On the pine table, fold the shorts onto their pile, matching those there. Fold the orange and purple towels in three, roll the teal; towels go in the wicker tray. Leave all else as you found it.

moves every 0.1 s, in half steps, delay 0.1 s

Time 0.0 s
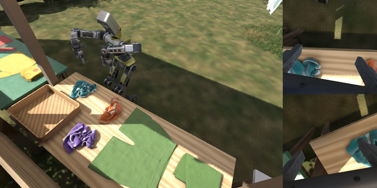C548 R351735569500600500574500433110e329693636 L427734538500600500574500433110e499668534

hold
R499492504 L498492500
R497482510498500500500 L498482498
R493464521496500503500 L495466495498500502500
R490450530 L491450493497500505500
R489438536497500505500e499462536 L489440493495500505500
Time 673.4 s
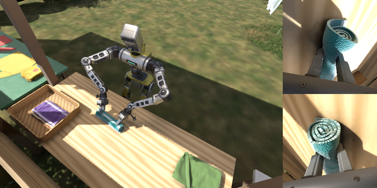C548 R427775431494576435541561567026e388699514 L465775405447576463459438433026e557698428

hold
hold
R500494502 L500494502
R499484504 L501484506
R499474506502500500500 L499474508502500500500
R499468510 L499468510502500498500
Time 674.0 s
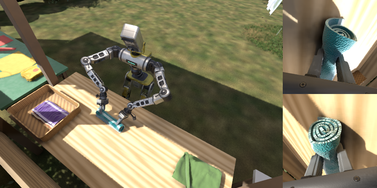C548 R427773432494576435541561567026e387697515 L465773406447576463459439433025e558696428

R498464512502500500500 L500464514502500498500
R498462514502500498500 L500462516502500498500
R498460514502500498500 L499460518
R498462516502500500500 L499462518502500500500
R499464518504500499500 L499462520504500499500
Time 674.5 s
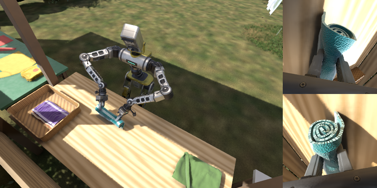C548 R426764435495577436542560568026e385691518 L465764409448578464458440432025e559691428

R499464518504500497500 L501464520504500497500
R497464519504500497500e491468521 L501464522504500497500
R499466522e495468519 L499466524504500497500
R499468524504498497500 L500466526504500499500
R499468524 L502468526504500499500e501476504
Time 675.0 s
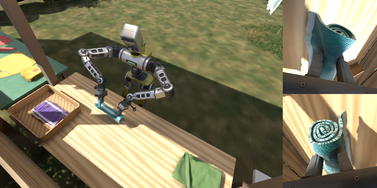C548 R426754440497578438543557570026e383683523 L465754415449579467457443430025e560685429

R501466524504500497500 L502468526504500497500
R502468526504500497500 L502468528504502497500
R500470528504500497500 L502468530504502497500
R500470530504500497500 L502468530504500499500
R500468530504500497500 L500470532504500499500
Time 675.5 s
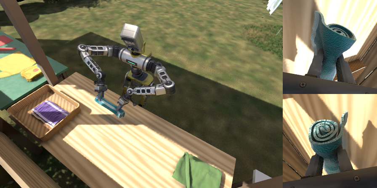C548 R426745448499581441544554572026e380676531 L465745423450581470456447428025e561679430

R502470530 L502472532504500497500
R502474530502498498500 L502474532504500497500
R502476528504498497500 L500476530
R501482524 L501482524502500500500
R500488516 L500486516502500500500
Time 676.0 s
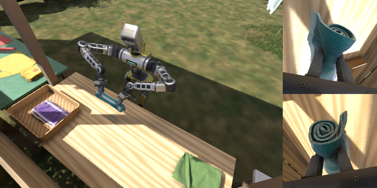C548 R427738455501582443545551574026e379674538 L466738431451583472455449427025e561675431

R501494508 L501494508
L501498504
hold
hold
hold
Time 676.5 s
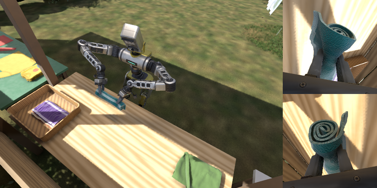C548 R427736457501582443545550574026e379673540 L466736433451583473455450426025e561674431

B500500499
B499500496
B498500493
B498500491
B497500489
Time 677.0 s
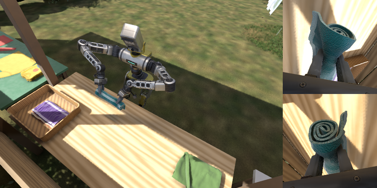C548 R426736459500582443546550573026e379673542 L465736434451583474454450427025e559674430

B497500487
B496500485
L500500500 B496500484
B496500484
B496500483
